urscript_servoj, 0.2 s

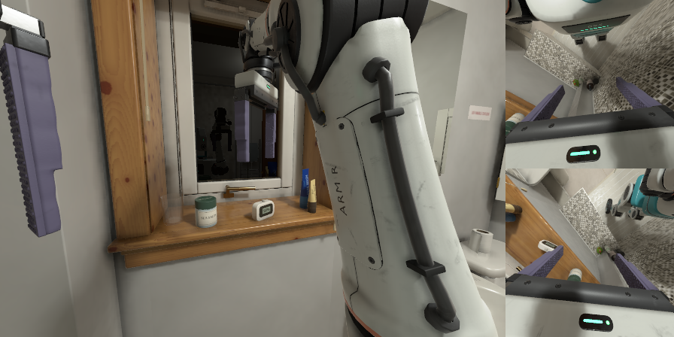R joints 168 -2 124 59 13 115 130, 299 -445 248, 0 0 -100, 0 100 0, 128. L joints 165 -8 -122 54 -10 111 -125, 302 -40 218, 0 0 -100, 0 100 0, 128. Torso joints 392. Camera 115 -81 266, 48 -87 -13, -88 -48 0
servoj([2.9268, -0.0392, 2.1583, 1.0335, 0.2211, 2.0100, 2.2666]) # right
rq_move(0) # right
servoj([2.8721, -0.1392, -2.1253, 0.9398, -0.1683, 1.9353, -2.1873]) # left
rq_move(0) # left
set_torso([0.392])

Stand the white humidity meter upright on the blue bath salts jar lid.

sync()
